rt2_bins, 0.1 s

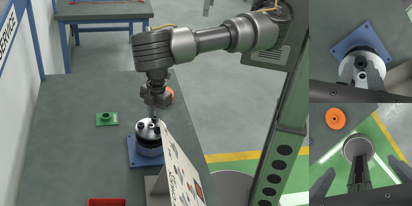R 299 -101 410, 0 0 -100, 0 -100 0, 110. L 389 313 142, 0 0 -100, -91 41 0, 25. Base. Camera 130 1256 957, 21 -76 -61, -96 -29 3

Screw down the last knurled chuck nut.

0 128 128 128 128 128 128 0 128 128 128 128 128 105 163 128 128 128
